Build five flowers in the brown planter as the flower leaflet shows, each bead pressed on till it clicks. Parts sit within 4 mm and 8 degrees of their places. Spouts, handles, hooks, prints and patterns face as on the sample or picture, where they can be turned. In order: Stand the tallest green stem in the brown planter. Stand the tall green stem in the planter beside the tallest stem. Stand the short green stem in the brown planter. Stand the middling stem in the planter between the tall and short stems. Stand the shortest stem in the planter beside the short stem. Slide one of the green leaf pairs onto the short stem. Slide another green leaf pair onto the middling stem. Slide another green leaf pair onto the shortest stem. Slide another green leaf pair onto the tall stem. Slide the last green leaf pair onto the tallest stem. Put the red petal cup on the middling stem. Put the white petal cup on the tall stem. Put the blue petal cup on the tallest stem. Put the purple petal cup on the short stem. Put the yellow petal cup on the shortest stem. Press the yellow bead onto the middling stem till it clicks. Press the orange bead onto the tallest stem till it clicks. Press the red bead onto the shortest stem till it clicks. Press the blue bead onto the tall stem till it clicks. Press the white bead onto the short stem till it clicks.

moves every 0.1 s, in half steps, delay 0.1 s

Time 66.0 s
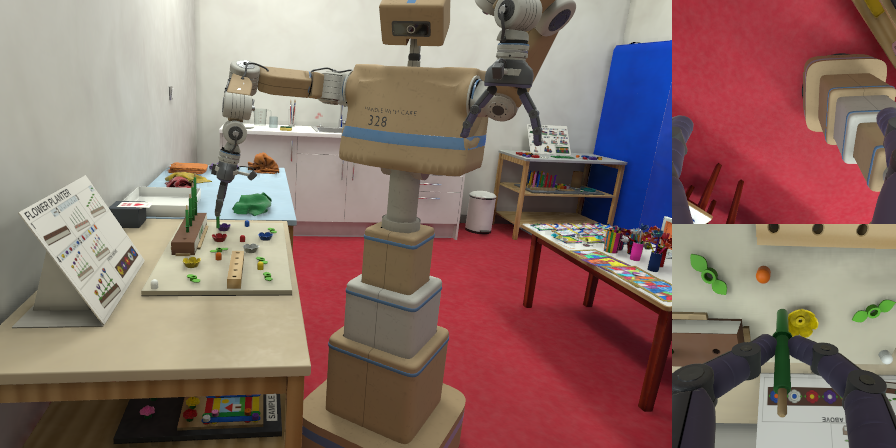C515 R414587617480598498509499400005t500487646i500510647e426492667 L585514516500600500415500553126t500575646i500426647e617446561

R416496572500520500500e490500547
R414504555500520500500e494510523
R418522539500518500500e499532504
R427542527502514500500
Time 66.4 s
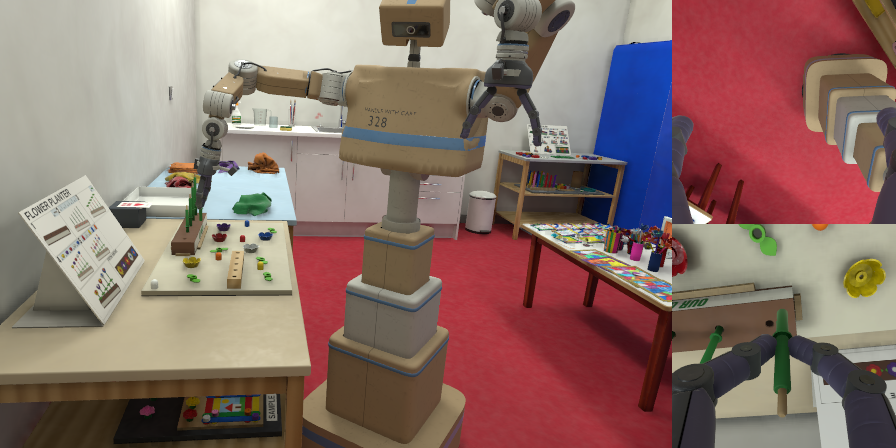C515 R398588630481598501495500400005t500487646i500510647e424493675 L585514516500600500415500553126t500575646i500426647e617446561

R453556515501508502500
R474556506500504502500
R494540500500502502500
R502520500
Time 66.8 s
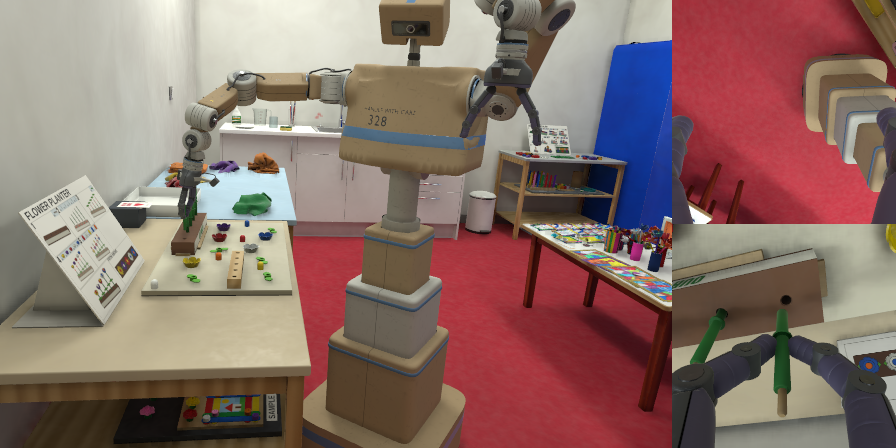C515 R386599634481598503488501401005t500487646i500510647e425502671 L585514516500600500415500553126t500575646i500426647e617446561

R504506501
hold
hold
hold
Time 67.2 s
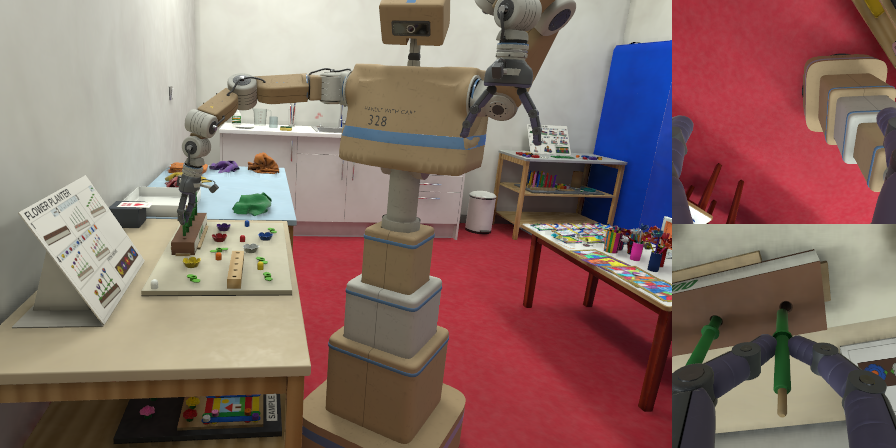C515 R386602634480598503487500401005t500487646i500510647e426504670 L585514516500600500415500553126t500575646i500426647e617446561

hold
hold
R504496499
hold
R504496499
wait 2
